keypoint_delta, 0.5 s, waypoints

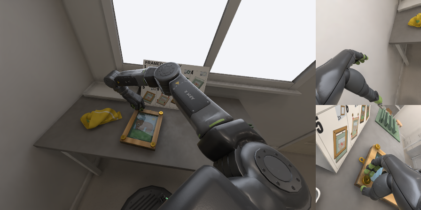R -102 493 461, 0 100 0, 97 0 -22, 31, tips 15 24 124, 24 70 125, 6 70 125, -10 40 66, -22 39 59. L -480 194 -114, 0 100 0, 59 0 -81, 96, tips 15 12 123, 21 -106 124, 4 -106 125, -13 -107 122, -28 -104 102. Base. Head -36 40. Camera 542, 4 71 71, 100 -6 0

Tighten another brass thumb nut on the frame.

R500500501520500443483500557t500500500i500499500m500500500r500500500l500500500 L501500500499500500499500500 B500500500
